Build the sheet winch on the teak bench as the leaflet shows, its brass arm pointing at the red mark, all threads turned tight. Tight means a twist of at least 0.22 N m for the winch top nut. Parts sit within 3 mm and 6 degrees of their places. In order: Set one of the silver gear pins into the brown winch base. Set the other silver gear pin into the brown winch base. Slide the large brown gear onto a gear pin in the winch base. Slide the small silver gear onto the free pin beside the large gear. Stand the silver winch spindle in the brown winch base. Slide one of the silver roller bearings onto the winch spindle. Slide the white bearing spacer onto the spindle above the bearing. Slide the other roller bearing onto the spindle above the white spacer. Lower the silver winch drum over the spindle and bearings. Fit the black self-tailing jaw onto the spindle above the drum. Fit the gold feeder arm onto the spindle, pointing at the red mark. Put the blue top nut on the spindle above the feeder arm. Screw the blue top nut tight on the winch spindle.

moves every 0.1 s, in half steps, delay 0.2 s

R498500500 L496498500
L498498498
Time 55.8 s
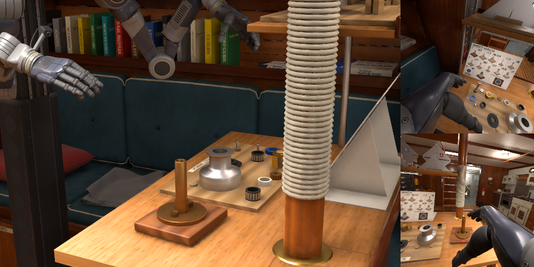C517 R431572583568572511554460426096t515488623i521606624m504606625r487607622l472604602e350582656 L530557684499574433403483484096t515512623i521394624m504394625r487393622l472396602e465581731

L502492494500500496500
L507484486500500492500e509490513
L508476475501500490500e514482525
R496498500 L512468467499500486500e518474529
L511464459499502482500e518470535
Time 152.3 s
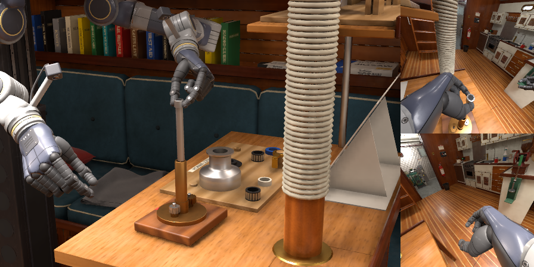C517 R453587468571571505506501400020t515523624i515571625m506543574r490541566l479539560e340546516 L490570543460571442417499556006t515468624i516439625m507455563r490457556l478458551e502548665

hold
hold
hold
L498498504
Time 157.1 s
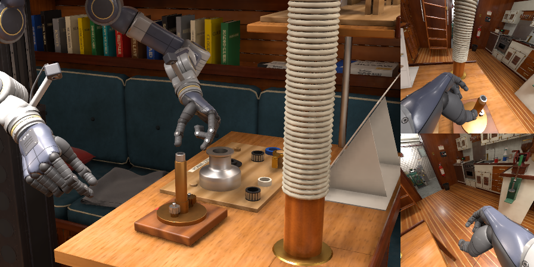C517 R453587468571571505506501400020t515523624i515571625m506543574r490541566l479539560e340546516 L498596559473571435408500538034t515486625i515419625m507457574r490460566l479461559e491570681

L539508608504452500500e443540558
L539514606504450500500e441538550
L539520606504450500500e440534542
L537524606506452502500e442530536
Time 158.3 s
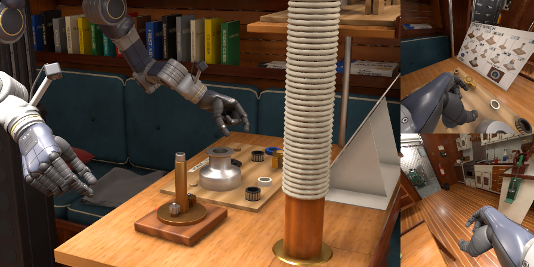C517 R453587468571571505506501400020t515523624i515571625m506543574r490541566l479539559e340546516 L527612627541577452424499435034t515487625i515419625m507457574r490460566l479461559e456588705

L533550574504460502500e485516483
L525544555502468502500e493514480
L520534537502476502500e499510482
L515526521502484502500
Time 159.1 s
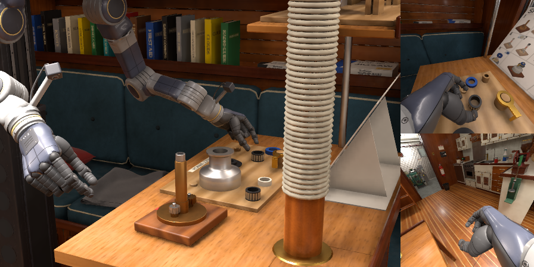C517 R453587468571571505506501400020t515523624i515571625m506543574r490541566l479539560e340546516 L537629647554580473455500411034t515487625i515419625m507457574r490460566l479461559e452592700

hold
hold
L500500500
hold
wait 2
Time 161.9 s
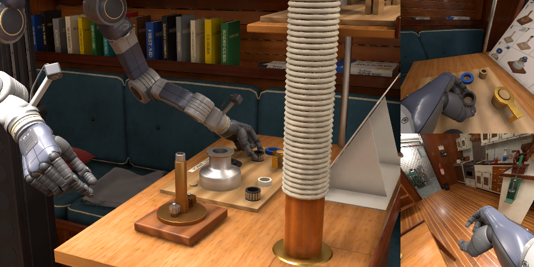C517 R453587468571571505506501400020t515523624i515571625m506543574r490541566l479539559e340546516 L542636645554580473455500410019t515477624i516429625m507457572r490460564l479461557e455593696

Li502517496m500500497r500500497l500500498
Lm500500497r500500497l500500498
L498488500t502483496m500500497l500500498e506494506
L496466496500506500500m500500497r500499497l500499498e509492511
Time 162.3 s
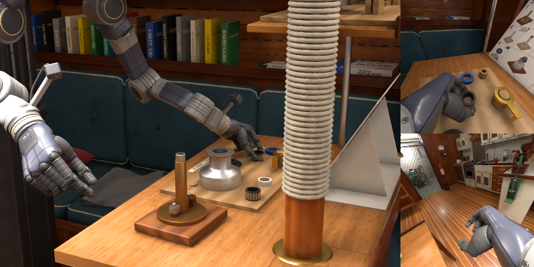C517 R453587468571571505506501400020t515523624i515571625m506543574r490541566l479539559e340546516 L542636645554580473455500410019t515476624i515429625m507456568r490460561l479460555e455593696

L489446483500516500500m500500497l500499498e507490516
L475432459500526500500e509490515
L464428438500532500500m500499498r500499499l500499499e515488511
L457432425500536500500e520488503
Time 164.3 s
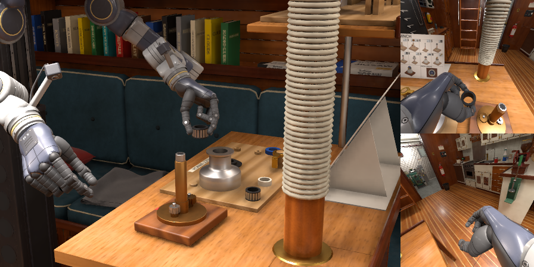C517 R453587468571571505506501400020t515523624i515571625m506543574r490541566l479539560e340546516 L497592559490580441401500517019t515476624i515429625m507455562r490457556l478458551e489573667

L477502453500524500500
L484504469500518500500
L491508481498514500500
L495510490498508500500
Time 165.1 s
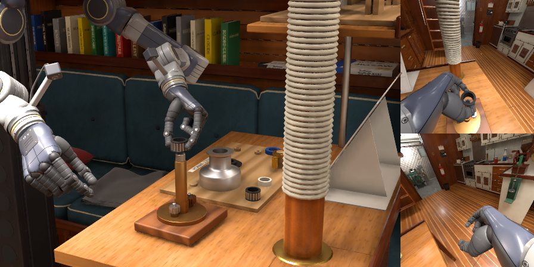C517 R453587468571571505506501400020t515523624i515571625m506543574r490541566l479539559e340546516 L488593543473580446410500544019t515476624i515429625m507455562r490457556l478458551e491569659

hold
hold
hold
L500504502
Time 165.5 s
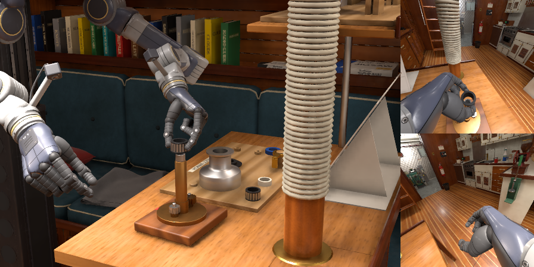C517 R453587468571571505506501400020t515523624i515571625m506543574r490541566l479539559e340546516 L489593543473580446410500544019t515476624i515429625m507455562r490457556l478458551e491570659

L500512502
L498518502
L498520502e498504502
L500520504
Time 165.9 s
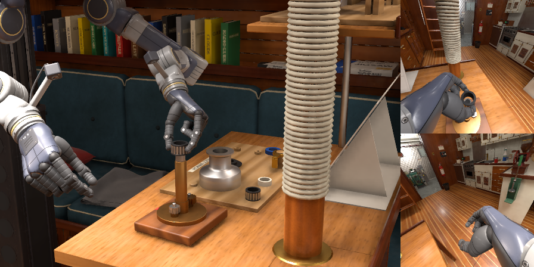C517 R453587468571571505506501400020t515523624i515571625m506543574r490541566l479539559e340546516 L489596543473580446410500544019t515476624i515429625m507455562r490457556l478458551e490571659

L500520504
L498526504
L498532502
L498548502
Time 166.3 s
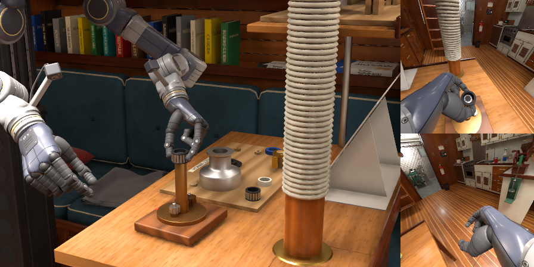C517 R453587468571571505506501400020t515523624i515571625m506543574r490541566l479539559e340546516 L489601543473580446410500544019t515476624i515429625m507455562r490457556l478458551e489573660

L498562502e482520505
L500566504e482520505
L500562504e482520503
L498548502
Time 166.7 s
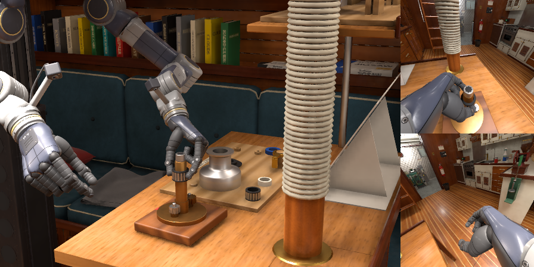C517 R453587468571571505506501400020t515523624i515571625m506543574r490541566l479539559e340546516 L489614543473580446410500544019t515476624i515429625m507455562r490457556l478458551e485578661

L498530502
L498518504
L498512504
hold
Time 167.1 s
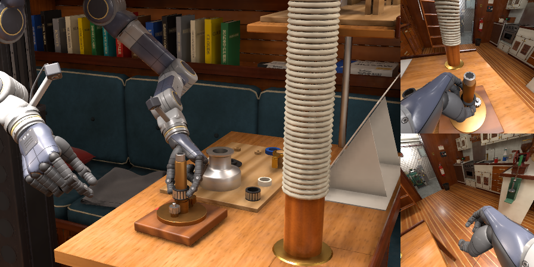C517 R453587468571571505506501400020t515523624i515571625m506543574r490541566l479539559e340546516 L489622543473580446410500544019t515476624i515429625m507455562r490457556l478458551e482581662

hold
L500498502
hold
Lt501487497i501513497
L498498502t500496499i500505499
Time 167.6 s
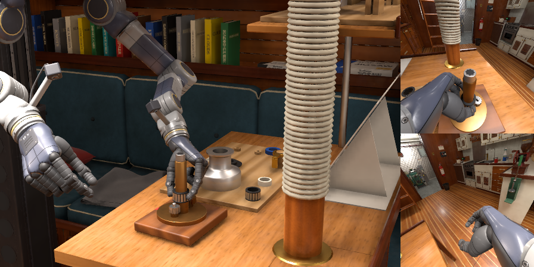C517 R453587468571571505506501400020t515523624i515571625m506543574r490541566l479539560e340546516 L489623543473580446410500544019t515476624i515429625m507455562r490457556l478458551e482581662

Lt500501500i500499500
Lt500502500i500498500
Lt500503500i500497500
Lt500504500i500496500
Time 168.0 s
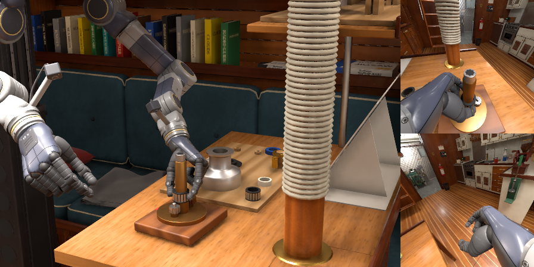C517 R453587468571571505506501400020t515523624i515571625m506543574r490541566l479539559e340546516 L489623543473580446410500544022t515478625i515427625m507455562r490457556l478458551e482581661

Lt500507500i500493500m500501505r500502503l500501502
Li500495500m500502507r500501503l501502505
Lm500501508r500502506l500501504
Lm500500506r500501503
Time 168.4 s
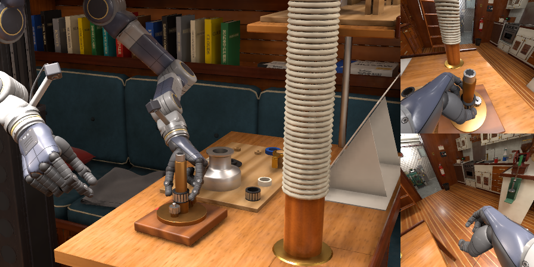C517 R453587468571571505506501400020t515523624i515571625m506543574r490541566l479539559e340546516 L489623543473580446410500544031t515484624i515421625m507456567r490458558l478460553e482581661

Lm500500505r500500502l500500502
Lr500500502
hold
L500496502r500500502l500500502
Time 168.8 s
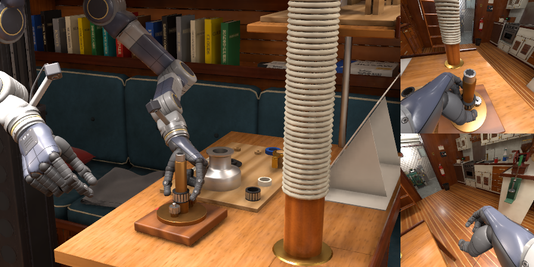C517 R453587468571571505506501400020t515523624i515571625m506543574r490541566l479539559e340546516 L489623543473580446410500544032t515486624i515421625m507456574r490459562l478460557e482581661

Lr500500502
Lr500500502
Ll501500501
Lr500501501
Lr500501501
L498494506l500501501
L505474516
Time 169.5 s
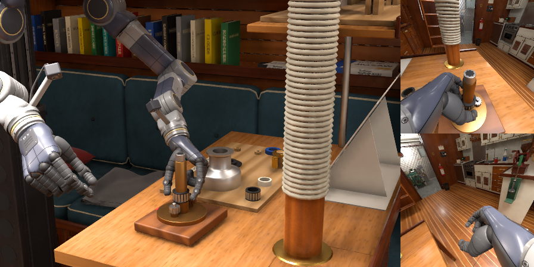C517 R453587468571571505506501400020t515523624i515571625m506543574r490541566l479539559e340546516 L489623543473580446410500544032t515486624i515421625m507456574r490460565l479460559e482581661

L514450529e520484525
L531426546500496500500e528472538
L544414559500494500500e529466548
L562424566500492500500e525466555
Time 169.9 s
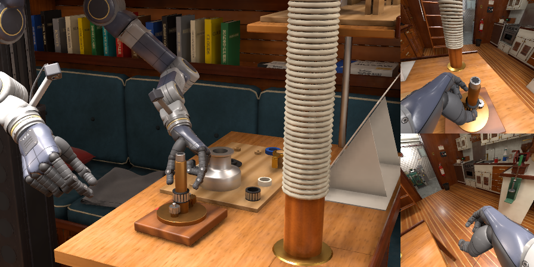C517 R453587468571571505506501400020t515523624i515571625m506543574r490541566l479539559e340546516 L492613548474579445409500542032t515486624i515421625m507456574r490460566l478461560e486578667

L578446567500488500500e519470555
L592480564500486500500e509482550
L600512560500484500500e499492542
L602536558500482500500e492500535
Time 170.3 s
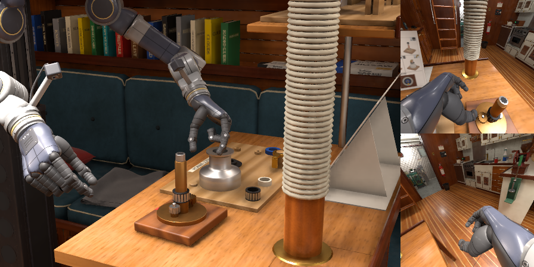C517 R453587468571571505506501400020t515523624i515571625m506543574r490541566l479539559e340546516 L509601562479579443406500535032t515486624i515421625m507456574r490460566l478461560e489572679

L596548560500480500500e488508529
L585552571500478500500e480516531
L573550584500476498500e470522536
L554548597500474498500e457528545
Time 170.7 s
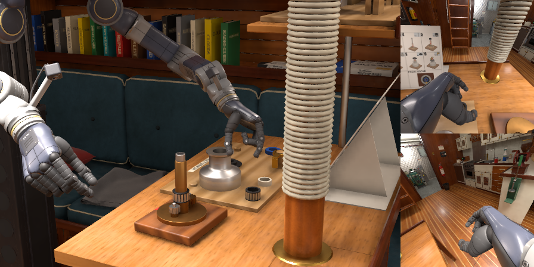C517 R453587468571571505506501400020t515523624i515571625m506543574r490541566l479539559e340546516 L531611575488580441402500520032t515486624i515421625m507456574r490460566l478461560e486574687

L535546604500474500500
L520542591500478500500
L512540569500482500500
L509538544500486500500
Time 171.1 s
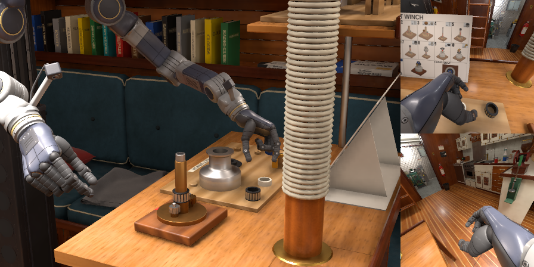C517 R453587468571571505506501400020t515523624i515571625m506543574r490541566l479539559e340546516 L541621596499579439400500502032t515486624i515421625m507456574r490460566l478461560e475581696

L505534524502490500500e482514499
L503526510
L500518502500498500500
L500508500
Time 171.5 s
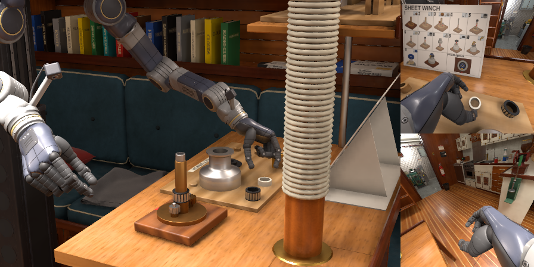C517 R453587468571571505506501400020t515523624i515571625m506543574r490541566l479539560e340546516 L542629602503580440400500494032t515486624i515421625m507456574r490460566l478461560e470584697

hold
hold
L500510492
L501520484
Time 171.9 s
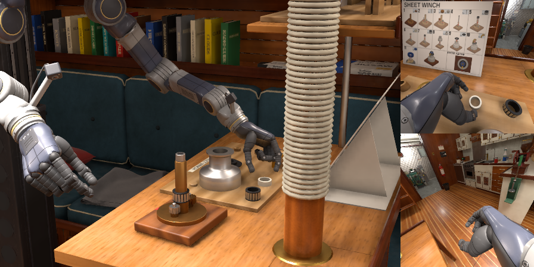C517 R453587468571571505506501400020t515523624i515571625m506543574r490541566l479539559e340546516 L542630602504580440400500494032t515486624i515421625m507456574r490460566l478461560e469585696

L501522484
L501518488
L499514490
L500510494
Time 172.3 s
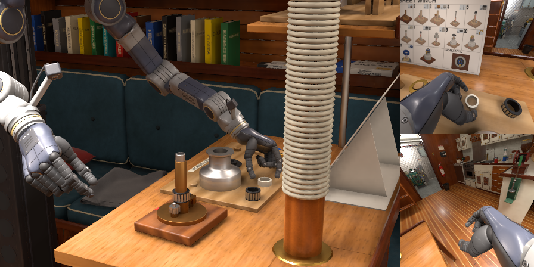C517 R453587468571571505506501400020t515523624i515571625m506543574r490541566l479539559e340546516 L543635598504580440400500494032t515486624i515421625m507456574r490460566l478461560e470586692

hold
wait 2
Lt500495500i500505500
hold
Lt500495500i500505500
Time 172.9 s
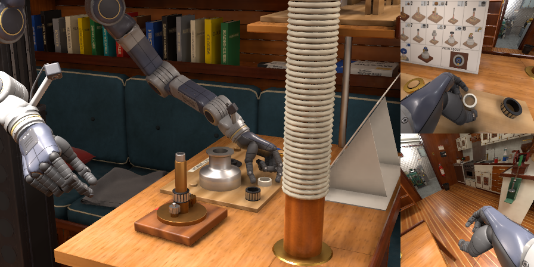C517 R453587468571571505506501400020t515523624i515571625m506543574r490541566l479539560e340546516 L543636597504580440400500494032t515486624i515421625m507456574r490460566l478461560e470587691

Lt500496500i500505500
Lt500496500i500505500
Lt500496500i500505500
Lt500496500i500506500
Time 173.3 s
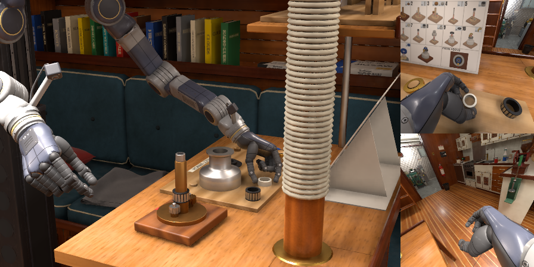C517 R453587468571571505506501400020t515523624i515571625m506543574r490541566l479539559e340546516 L543636597504580440400500494023t515480625i515427626m507456574r490460566l478461560e470587691

Lt500499500i500502500
Lt500493498i501507498m499500499r500500499l501500499
L498500502t501486497i502513497m500500497r500500497l501500497
Lt501482495i502517495
Lt501483496m500500497r500500497l501500497
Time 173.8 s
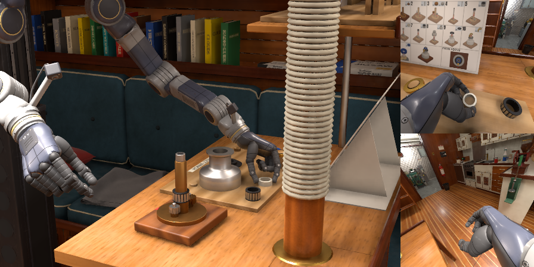C517 R453587468571571505506501400020t515523624i515571625m506543574r490541566l479539559e340546516 L543636597504580440400500494019t515478624i515431625m506456573r490460565l479461559e470587691

Lt501482496i502517495m500500497r500500497l501499497
Lt501483496m500500497
Lm500500497r500500497l500500498
Lm500500497r500500497l500500498
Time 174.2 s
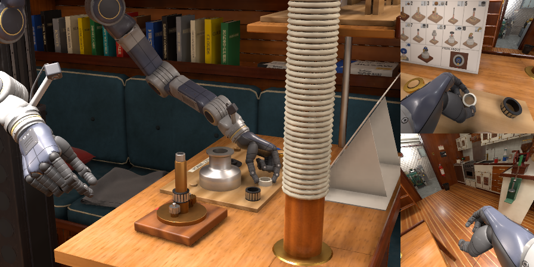C517 R453587468571571505506501400020t515523624i515571625m506543574r490541566l479539559e340546516 L543636597504580440400500494018t515477624i515432625m507456568r490460561l479460555e470587691

hold
L498486502m500500497r500499498l500499498
L498462500
L494432496500504500500e523476517
L487404491500508500500m500499498r499499499l500499499e537462522
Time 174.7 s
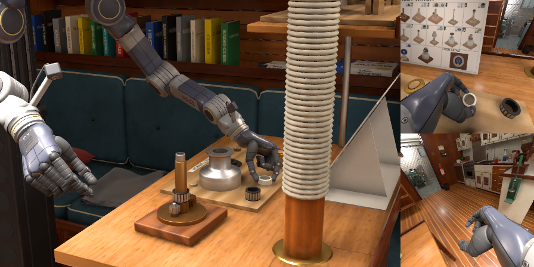C517 R453587468571571505506501400020t515523624i515571625m506543574r490541566l479539559e340546516 L543633597504580440400500494018t515477624i515432625m507456565r490459558l479460552e470586692

L475392478500514500500e543458515
L457396461500520500500e544458505
L443410445500524500500r500499499l500499499e546460491
L434428432500528500500e543464477
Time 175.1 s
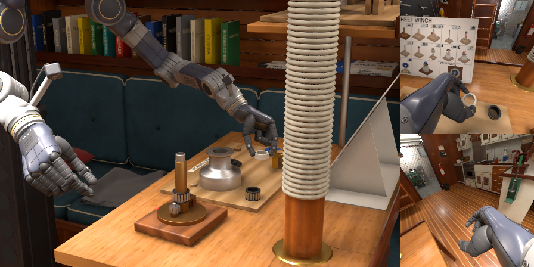C517 R453587468571571505506501400020t515523624i515571625m506543574r490541566l479539559e340546516 L537611591498580440400501504018t515477624i515432625m507455563r490459557l478459551e479578695

L425442425500530500500e542468465
L421452421500532500500e539472457
L419460419500532500500e537474450
L419468417500532502500e534472442
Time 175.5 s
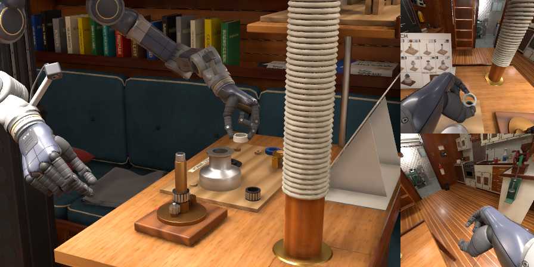C517 R453587468571571505506501400020t515523624i515571625m506543574r490541566l479539560e340546516 L521597575485580442403500526018t515477624i515432625m507455563r490458556l478458551e488571688

L419474417498534502500e530474436
L419480417498534500500e526476432
L427486424498530500500e520478433
L438494436498526500500e512482441
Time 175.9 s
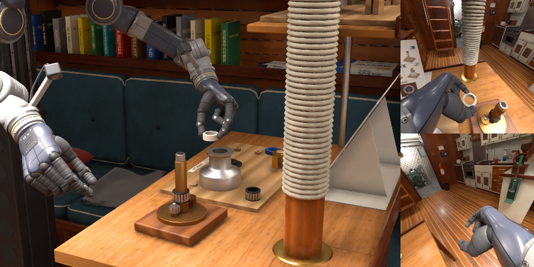C517 R453587468571571505506501400020t515523624i515571625m506543574r490541566l479539559e340546516 L502592556470580448413500549018t515477624i515432625m507455563r490458556l478458551e494565674

L453500453500520500500
L468506470500516500500
L481510483498510500500
L488512493498506500500
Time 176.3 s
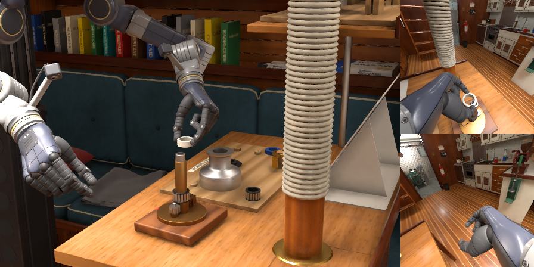C517 R453587468571571505506501400020t515523624i515571625m506543574r490541566l479539560e340546516 L491592545462580454422500563018t515477624i515432625m507455563r490458556l478458551e496562664

L494510498500504500500
hold
hold
hold
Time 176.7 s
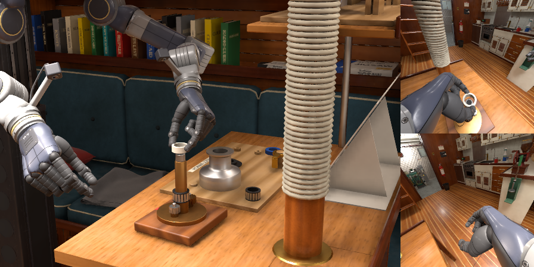C517 R453587468571571505506501400020t515523624i515571625m506543574r490541566l479539559e340546516 L490594543460580455425500566018t515477624i515432625m507455563r490458556l478458551e496563662

L498506502
L498514502
L498518502
L500518502
L498520502
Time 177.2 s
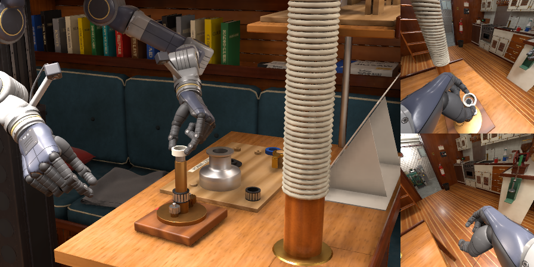C517 R453587468571571505506501400020t515523624i515571625m506543574r490541566l479539560e340546516 L490597543460580455425500566018t515477624i515432625m507455563r490458556l478458551e495564663

L498522504
L498524504
L500532504e494508500
L498546502e490514501
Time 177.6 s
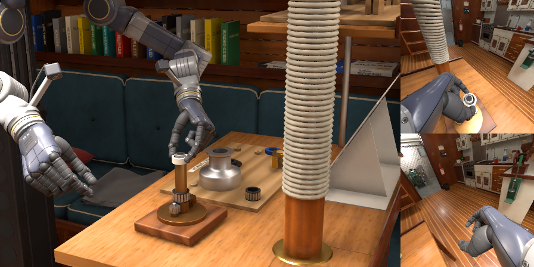C517 R453587468571571505506501400020t515523624i515571625m506543574r490541566l479539559e340546516 L489602543460580455425500566018t515477624i515432625m507455563r490458556l478458551e493567663

L498556502e486522499
L498554502e486520499
L500542502
L498526502
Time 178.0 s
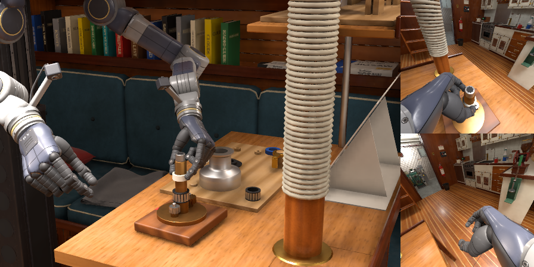C517 R453587468571571505506501400020t515523624i515571625m506543574r490541566l479539559e340546516 L489613543460580455425500566018t515477624i515432625m507455563r490458556l478458551e491571663

L498516504
L498508504
L500504502
hold
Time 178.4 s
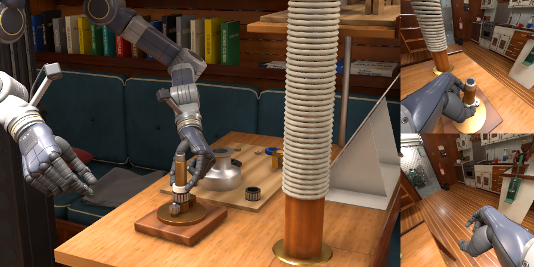C517 R453587468571571505506501400020t515523624i515571625m506543574r490541566l479539559e340546516 L489618543460580455425500566018t515477624i515432625m507455563r490458556l478458551e489573663

hold
Lt501487497i502513497r500499500
Lt500496499i500504499
L498500502t500501500i500499500r500501500
Lt500502500i500498500r500501500
Lt500503500i500497500
Lt500504500i500496500
Lt500506500i500493500m500501505r500501502l500502504
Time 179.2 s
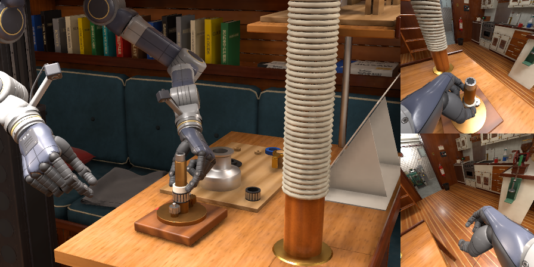C517 R453587468571571505506501400020t515523624i515571625m506543574r490541566l479539559e340546516 L489618543460580455425500566022t515480624i515429625m507455563r490458556l478458551e489573663

Lt500504500i500494500m500501506r500501506l500501503
Lm500500506r500501505l501502506
Lm500500506l501501502
Lm500500505r500500502l500500502
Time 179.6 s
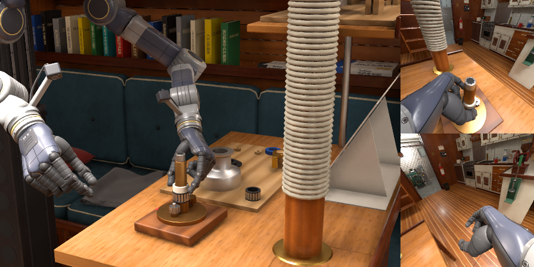C517 R453587468571571505506501400020t515523624i515571625m506543574r490541566l479539559e340546516 L489618543460580455425500566030t515484624i515422625m507456568r490460561l478460554e489573663

Lm500500504r500500502l500500502
Ll500500503
L500496504r500500502l500500502
Lr500500502l500500502
Lr500500502
